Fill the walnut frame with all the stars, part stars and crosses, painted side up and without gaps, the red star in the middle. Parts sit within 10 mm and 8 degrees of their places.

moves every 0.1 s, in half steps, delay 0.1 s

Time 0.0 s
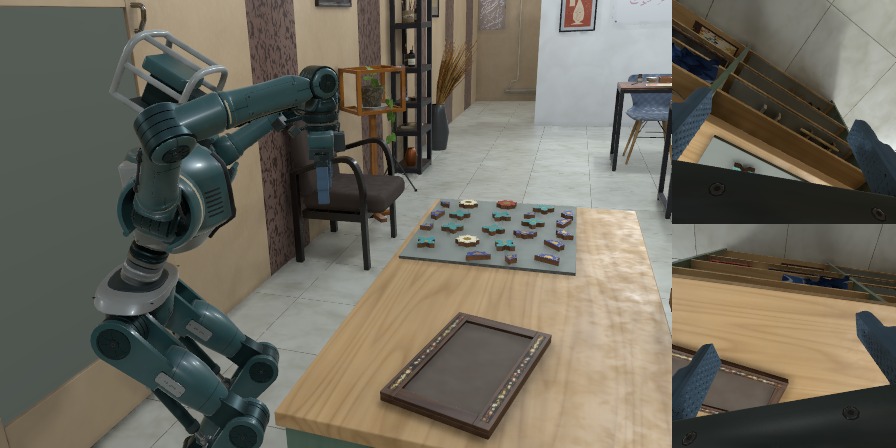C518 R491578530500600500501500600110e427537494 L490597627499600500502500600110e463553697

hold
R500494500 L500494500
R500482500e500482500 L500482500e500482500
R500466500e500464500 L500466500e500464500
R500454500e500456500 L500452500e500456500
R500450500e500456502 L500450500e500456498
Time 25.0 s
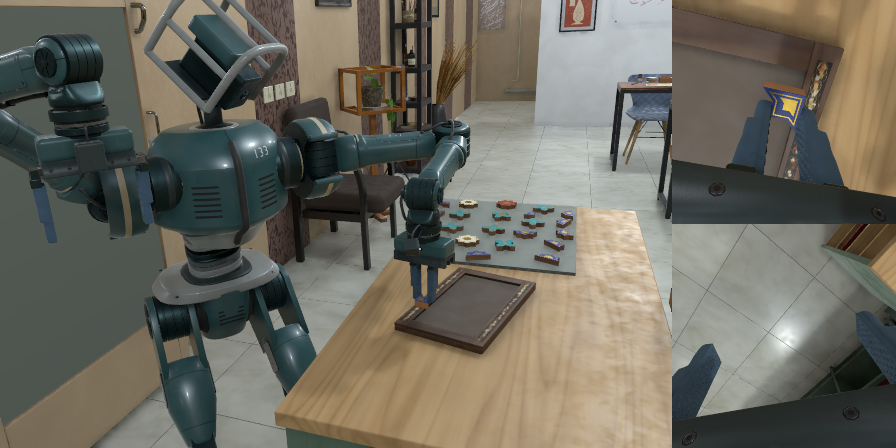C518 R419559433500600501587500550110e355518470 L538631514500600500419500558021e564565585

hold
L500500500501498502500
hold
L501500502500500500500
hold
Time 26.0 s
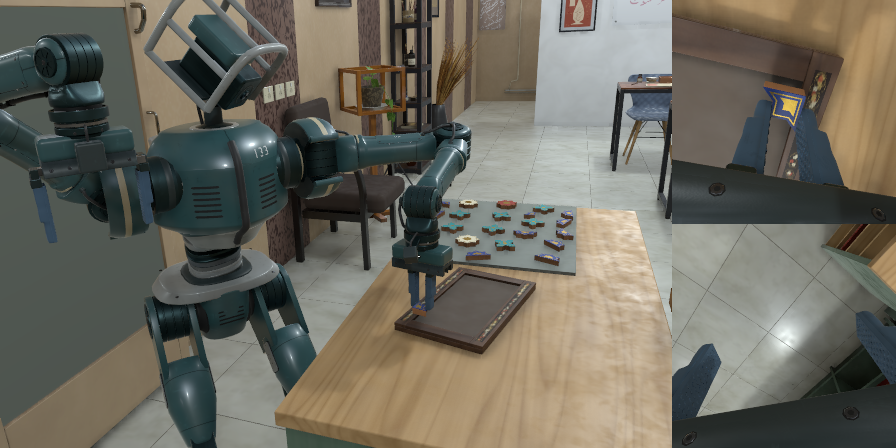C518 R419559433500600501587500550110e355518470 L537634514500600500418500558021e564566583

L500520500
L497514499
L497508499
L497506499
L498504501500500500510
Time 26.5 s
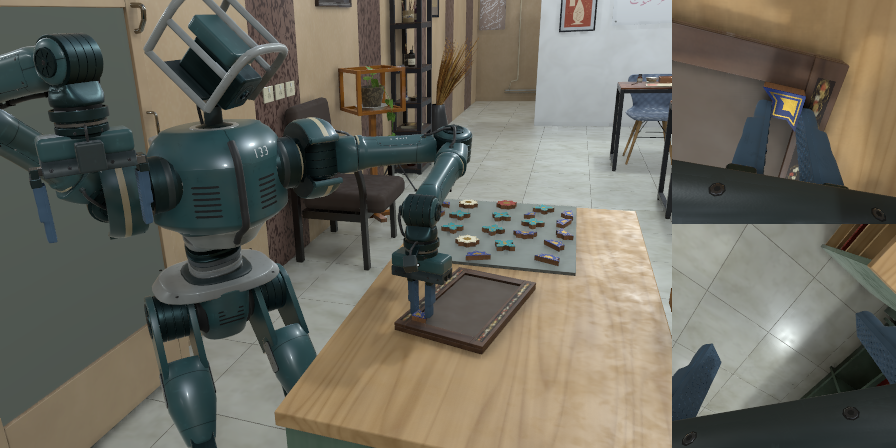C518 R419559433500600501587500550110e355518470 L537639514500600500418500558021e565567582

L500502500500500500505
hold
hold
L500498500
L500488500
L501478504
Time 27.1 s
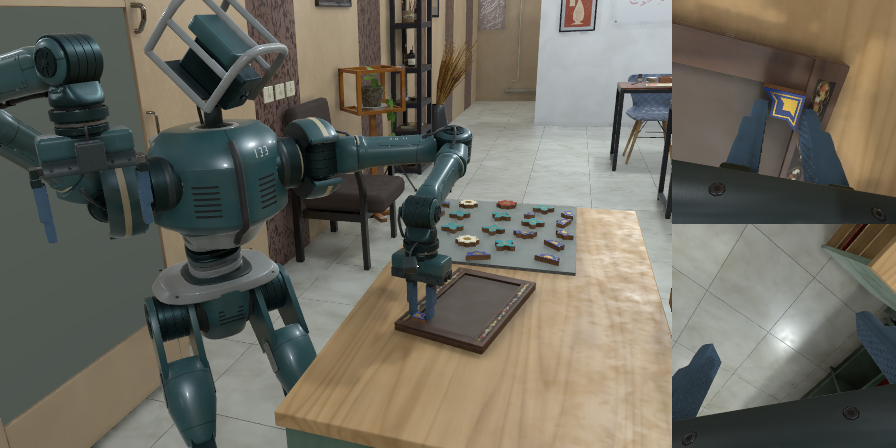C518 R419559433500600501587500550110e355518470 L537639514500600500418500558026e565567582

L511472524
L522470547500498500506
L531474572
L536480587500498500500
L536486593
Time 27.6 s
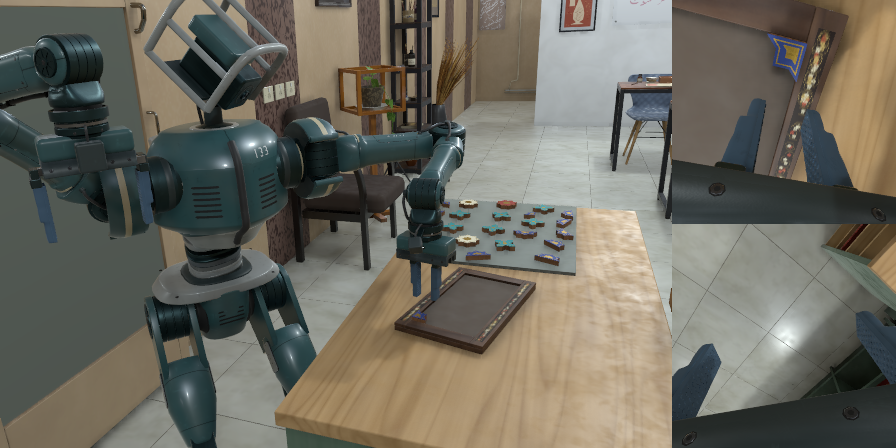C518 R419559433500600501587500550110e355518470 L540633521500600500418500557030e562567596

L536488598502498499500
L536490598502496499500
L534492598502496499500e430524598
L531492602e420528595
L528494600502498499500e417522582
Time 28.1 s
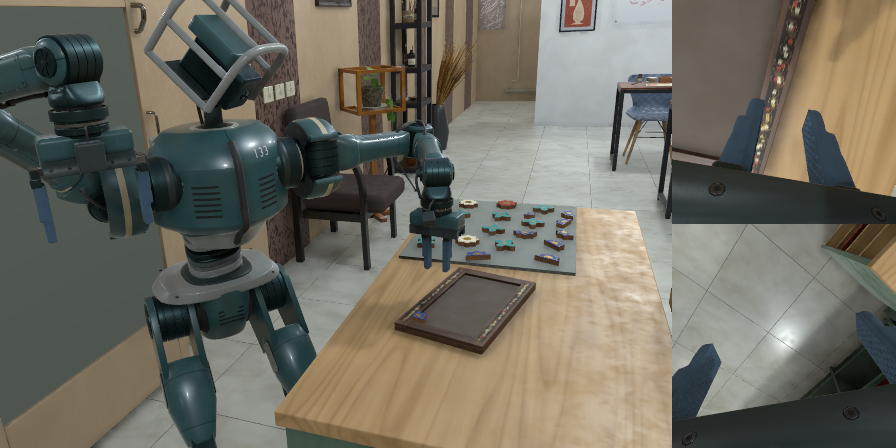C518 R419559433500600501587500550110e355518470 L551629550500600500416500555032e547571626

L527494603502496499500e413518570
L525496602e413512560
L523496602502498499500e411510554
L520496601502498499500e417506541
L519496604502496499500e419506534
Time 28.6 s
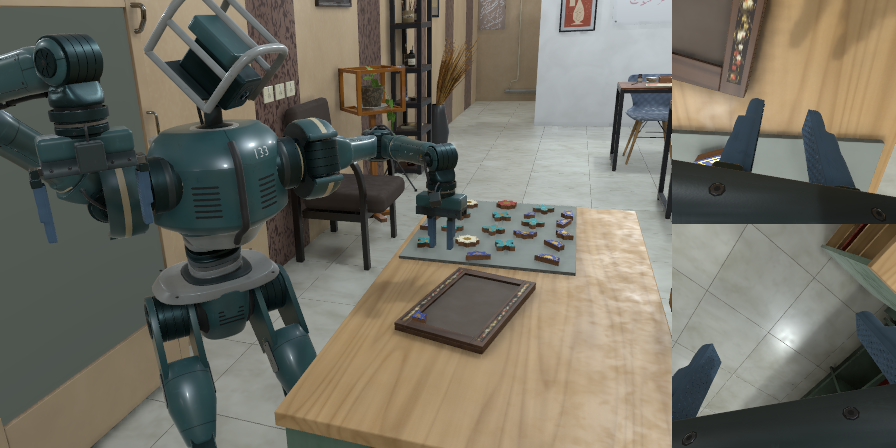C518 R419559433500600501587500550110e355518470 L558627578500600499415500553032e523576645

L515498605e424502526
L511500605502498499500e427504521
L508500597502498499500e437500515
L505500566e460498508
L502500535
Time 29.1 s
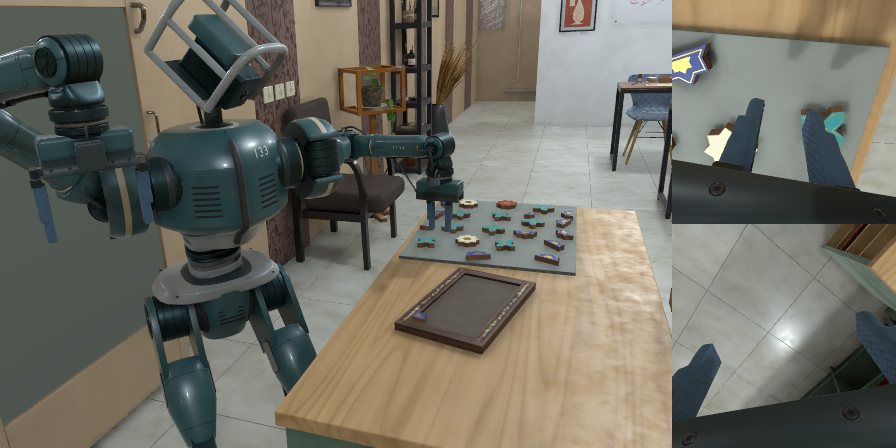C518 R419559433500600501587500550110e355518470 L562626606500600500414500551032e502578652

L503500520
L502500518500498500500
L501500519
L501500519e492472503
L501500519e494428507
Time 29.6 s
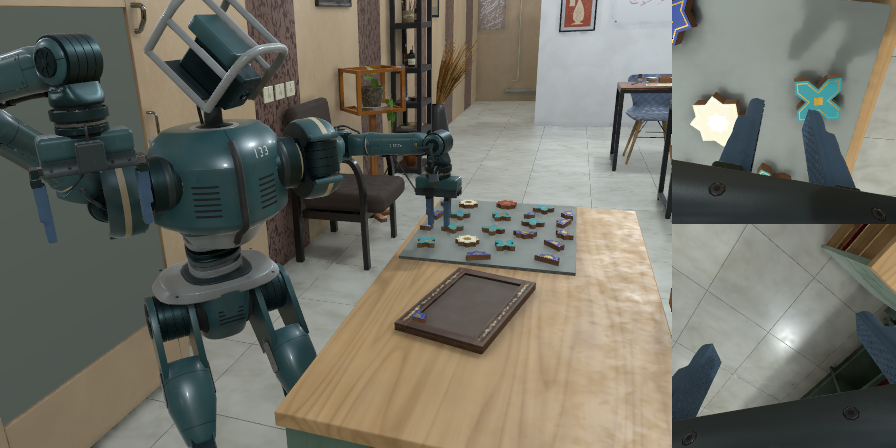C518 R419559433500600501587500550110e355518470 L562627614500600499414500550032e497577653

L501500519e499398498
L500500517500502500500e506368487
L502500516e517348470
L501500521500500500500e530344448
L501500525e542352427
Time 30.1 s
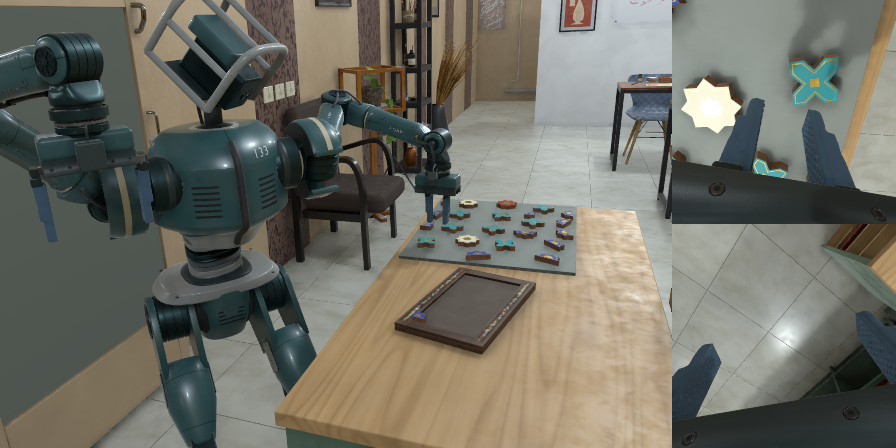C518 R419559433500600500587500550110e355518470 L562627619500600500414500551032e498547650

L502498529e540390428
L502500533e528434447
L500502534500498500500e517466470
L499500532e509482484
L501500532e504492492
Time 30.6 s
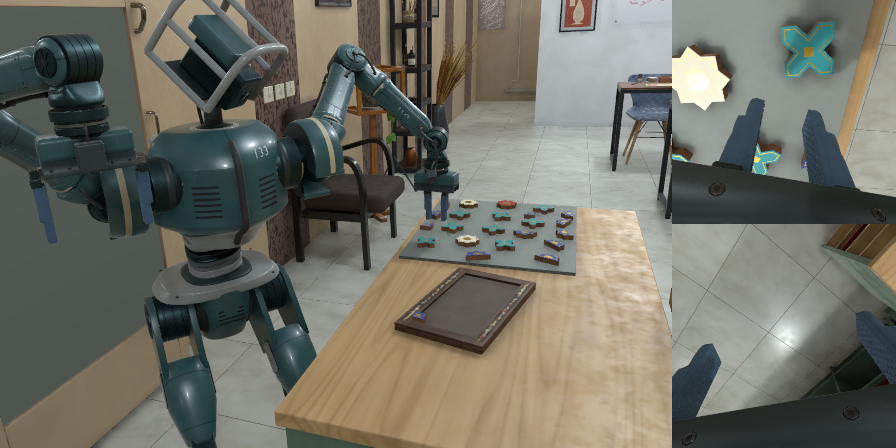C518 R419559433500600501587500550110e355518470 L562627627500600500413500549032e507521635

L500504551502498499500e498500501
L496508576e495508508
L495510580500498500500e493516515
L494512570500498500500
L494516549
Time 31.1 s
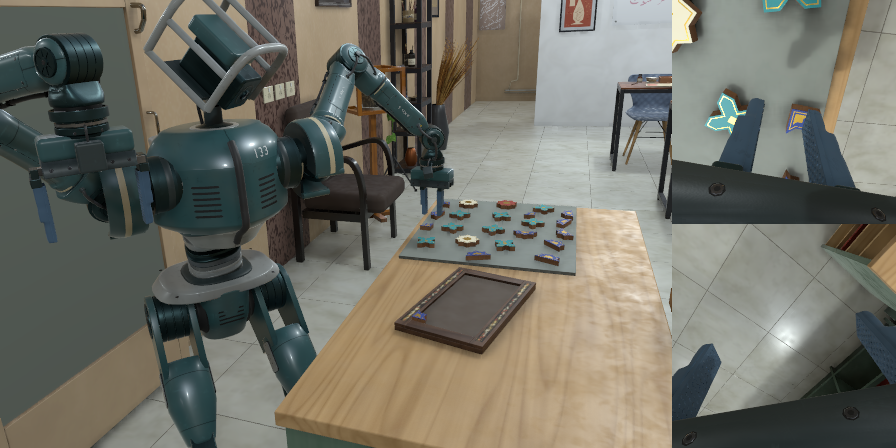C518 R419559433500600501587500550110e355518470 L562628643500600500412500548032e506522636

L496518531
L498512518
hold
L500502500
hold
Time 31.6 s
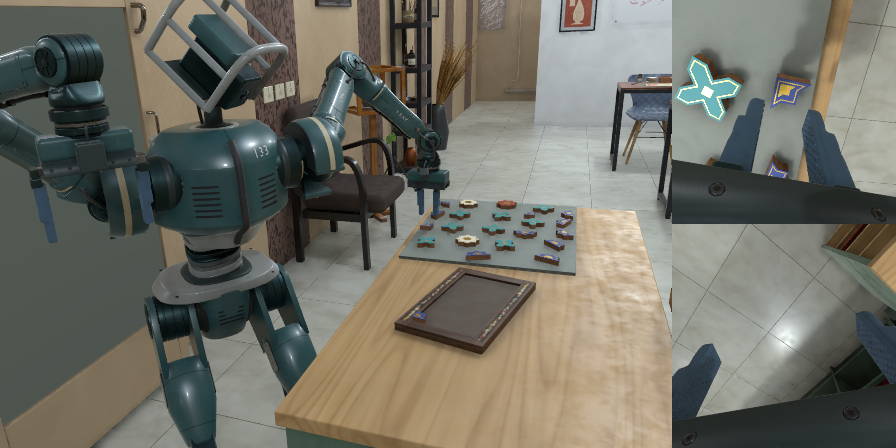C518 R419559433500600501587500550110e355518470 L561632651500600500412500548032e506526639

hold
L501508502500498500500
L501520502
L503530501
L503534501
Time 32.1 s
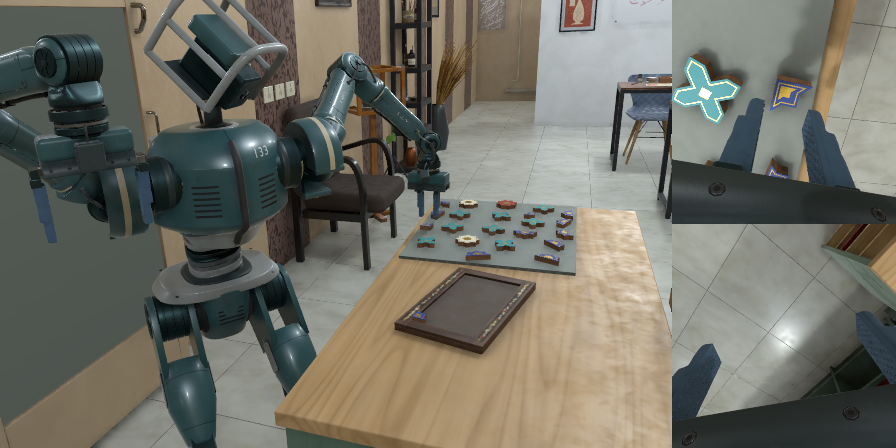C518 R419559433500600501587500550110e355518470 L561634651500600500412500547032e507527640

L500528500
L498516501
L500508500
hold
hold
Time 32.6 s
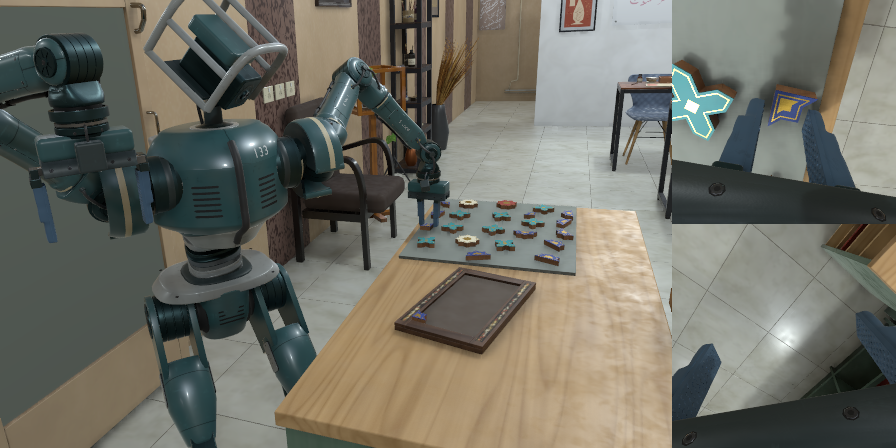C518 R419559433500600501587500550110e355518470 L561640651500600500412500547032e510531641

L500500500500500500468
hold
hold
hold
hold
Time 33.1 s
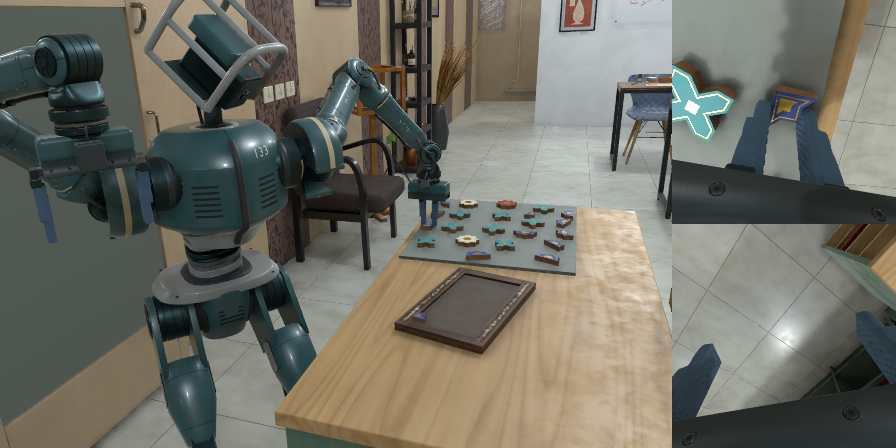C518 R419559433500600501587500550110e355518470 L561640651500600500412500547022e510531641

L500490500
L500476500
L499470481
L498472454
L499474428
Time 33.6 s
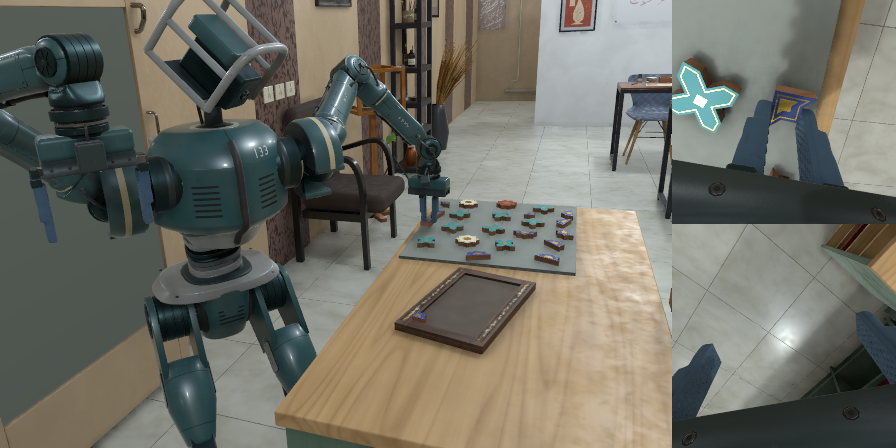C518 R419559433500600501587500550110e355518470 L562637651500600500412500547021e508528639

L500480408498502501500
L499486398498504501500
L498488396
L498490396500502500500
L498492396500504500500
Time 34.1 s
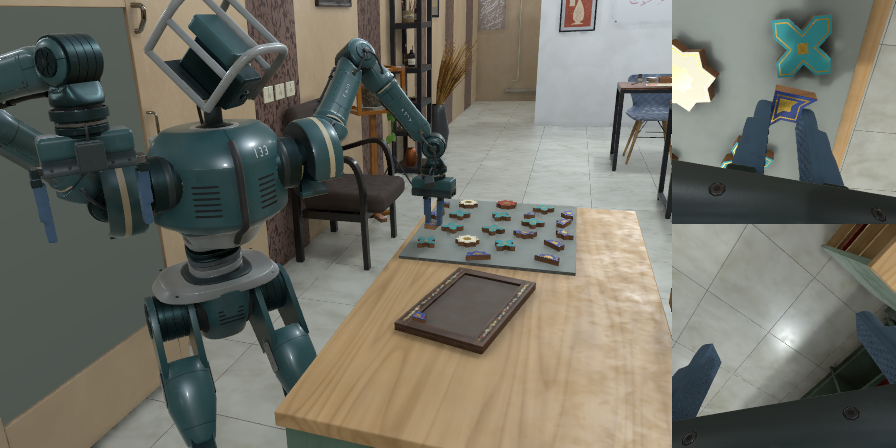C518 R419559433500600500587500550110e355518470 L561631628500600500412500548021e513518630

L499494394498504501500
L499494394
L498494394497502499500
L498496396497504499500
L498496396
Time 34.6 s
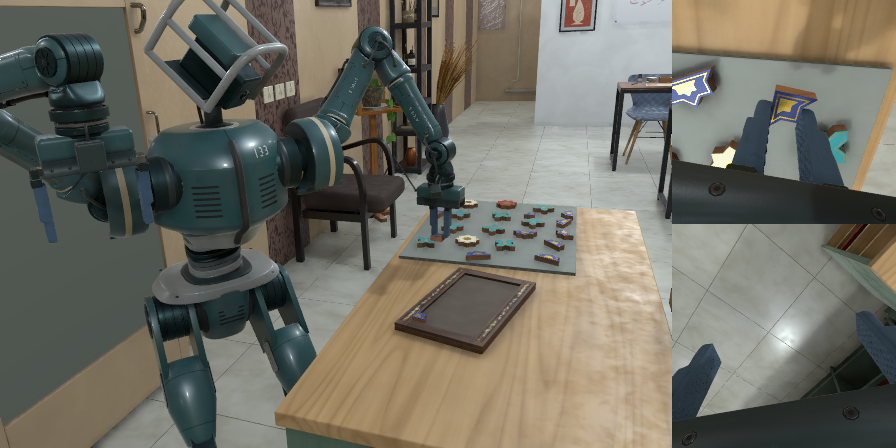C518 R419559433500600500587500550110e355518470 L561629596500600500414500550021e523512616

L498498394498502501500e540510468
L498498394498504501500e543530495
L500498396e548540502
L502498395499502498500e553536481
L499498394500502500500e553530459
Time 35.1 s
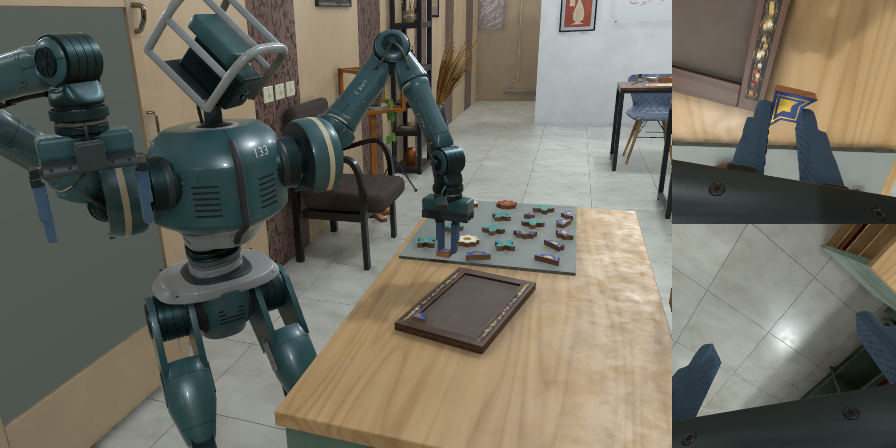C518 R419559433500600500587500550110e355518470 L560628567500600500415500553021e534516609

L498500394e551526447
L498502396498502501500e548526440
L499502394497504499500
L498502394497504499500
L498502394
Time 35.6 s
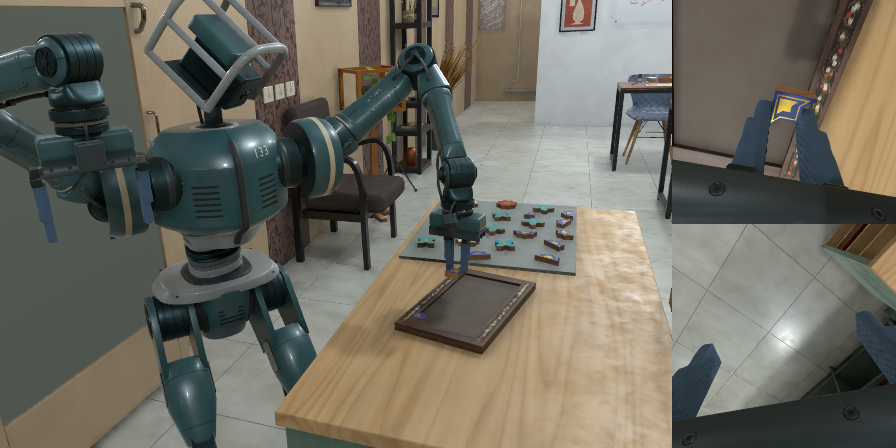C518 R419559433500600500587500550110e355518470 L560628539500600501416500555021e548523593

L498504394498502501500
L498508394498504501500
L498510401498504501500e513526419
L496510414498504501500e513536438
L498512430e512534451
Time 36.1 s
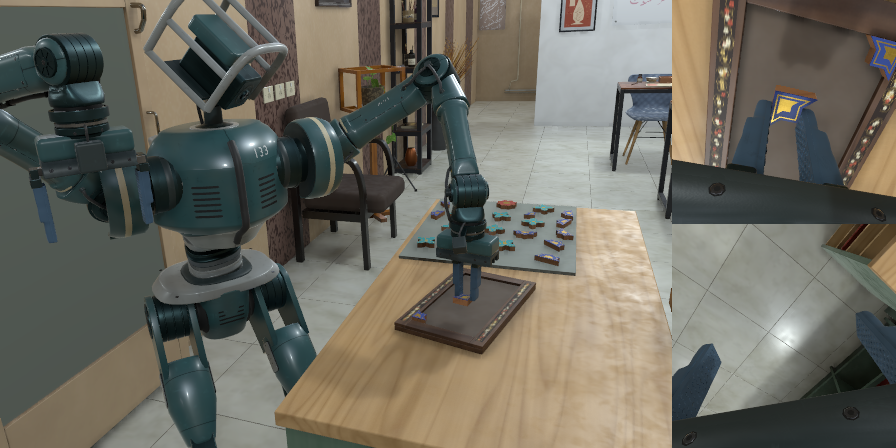C518 R419559433500600500587500550110e355518470 L559630510500600501418499557021e554529569

L500514449
L500516466
L500512483
L500506494
L499500498500502500500
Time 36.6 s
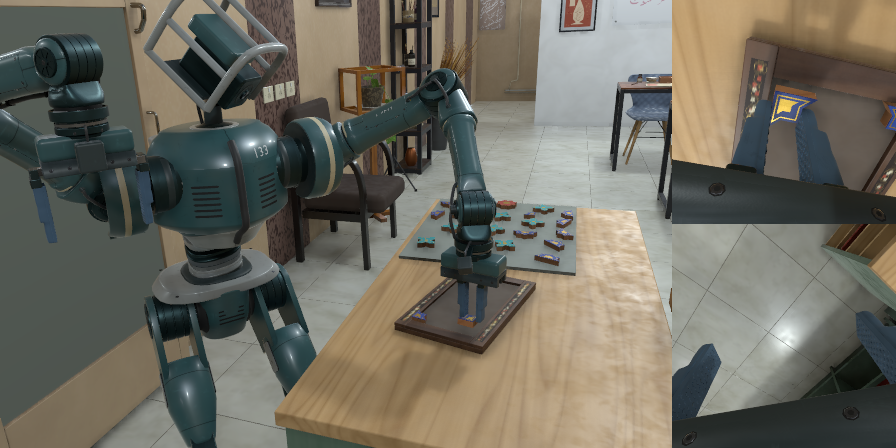C518 R419559433500600501587500550110e355518470 L559634498500600500418500557021e555535559

L500500500
hold
hold
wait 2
L501500502
hold
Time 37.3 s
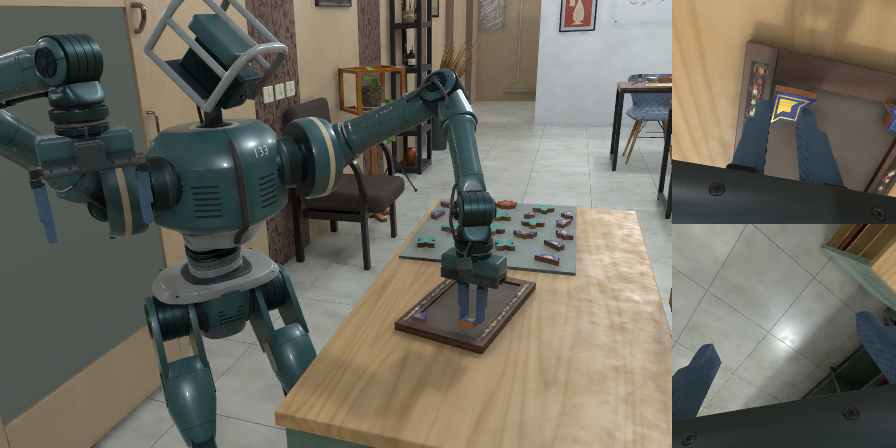C518 R419559433500600501587500550110e355518470 L559634498500600500419500558021e555535558

hold
L503504501500498500500
L505508502500496500500
L503512503
L501516502
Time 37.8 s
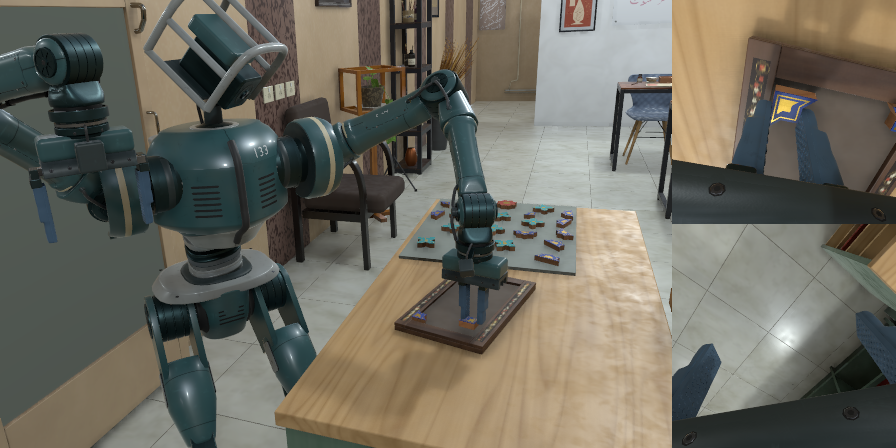C518 R419559433500600501587500550110e355518470 L560635499500600500418500557021e555535558

L500516500
L501514497
L501510497
L499506498
L499504498
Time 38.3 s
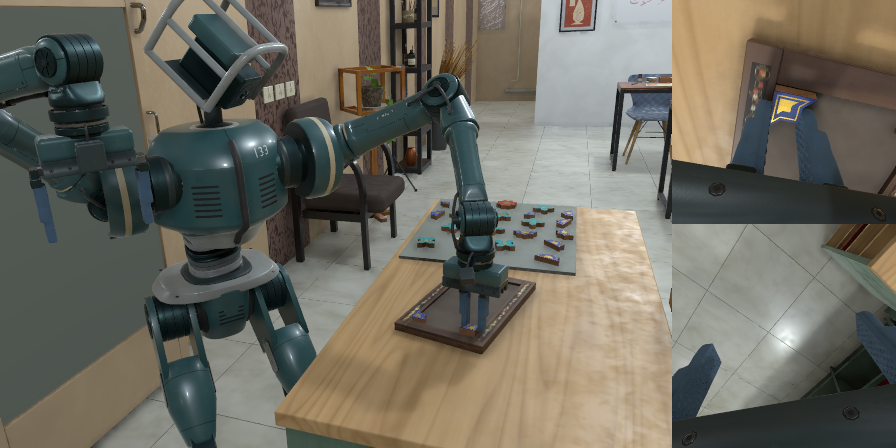C518 R419559433500600501587500550110e355518470 L560639498500600500418500557021e556537557

L499504498500500500510
L500504500500500500505
hold
L500500500
L500498500
L500488500
